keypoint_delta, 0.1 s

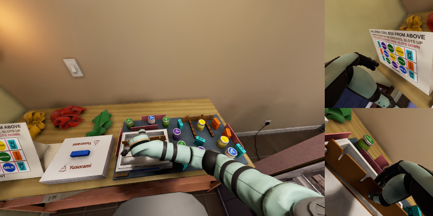R -101 549 319, 4 99 15, -15 -14 98, 16, tips 13 26 104, 18 55 105, 3 54 106. L -599 322 141, 0 100 0, 99 0 -16, 81, tips 13 10 103, 18 -89 104, 3 -90 105. Base. Camera 647, 0 69 73, 100 -1 0

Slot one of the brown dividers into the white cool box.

R503499500500500495499498504t500499500i500499500m500500500 L500500500500500500500500500 B500500500
